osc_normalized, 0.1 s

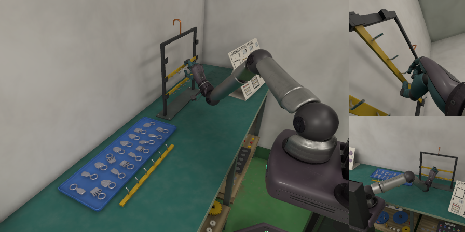R 692 -425 1007, 91 -42 1, 2 7 100, 14, tips 17 26 107, 17 68 108, 6 43 74, -10 40 66, -22 39 59. Base. Camera 148 719 1496, 40 -74 -54, -89 -46 -1

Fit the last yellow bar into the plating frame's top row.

[-0.048, 0.063, -0.001, 0.037, 0.082, 0.016, 0.69, 0.000, 0.000, 0.000, 0.000, 0.000, 0.000, 0.000, 0.000, 0.000, 0.000, 0.000, 0.000, 0.000, 0.000, 0.000, 0.000, 0.000, 0.000]
